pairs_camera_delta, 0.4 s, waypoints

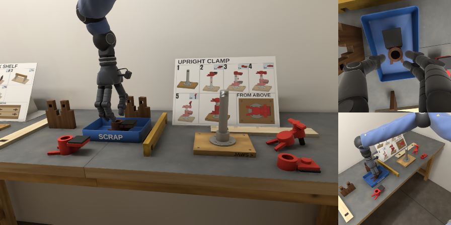R -201 3 806, 8 96 26, -38 27 -88, 47, tips 0 -35 176, 15 36 178, -15 34 178. Base. Camera 311, -3 -96 -29

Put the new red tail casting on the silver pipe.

position x=-41 y=-15 z=-49 rotation rx=+0.2 ry=-0.3 rz=+1.1 grip=+28 thumb thumb_x=+0 thumb_y=-14 thumb_z=+0 index index_x=+0 index_y=+13 index_z=+0 middle middle_x=+0 middle_y=+14 middle_z=+0 | base forward=+0 left=+0 turn_left=+0.0
